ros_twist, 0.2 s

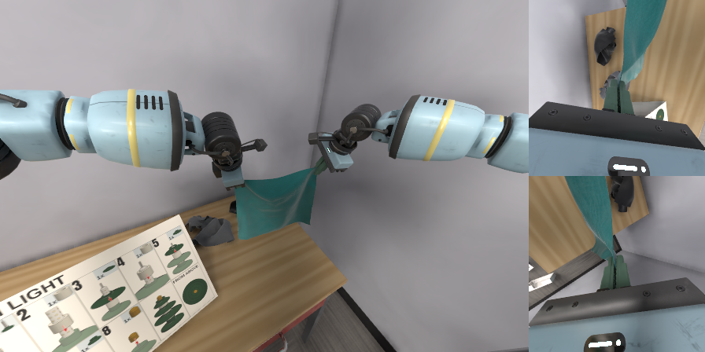R 589 -233 1135, 41 21 -89, 89 13 44, 2. L 547 30 1133, 45 -7 -89, -89 -14 -43, 2. Base. Head -6 34. Camera 114 -9 1451, 82 -8 -57, -10 -100 0

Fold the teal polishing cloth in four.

right_twist: {linear: {x: 0.000, y: 0.000, z: 0.000}, angular: {x: 0.00, y: 0.00, z: 0.00}}
right_gripper: {position: 0.000}
left_twist: {linear: {x: 0.000, y: 0.000, z: 0.000}, angular: {x: 0.00, y: 0.00, z: 0.00}}
left_gripper: {position: 0.000}
cmd_vel: {linear: {x: 0.000, y: 0.000}, angular: {z: 0.00}}
head: {pan: 0.00, tilt: 0.00}
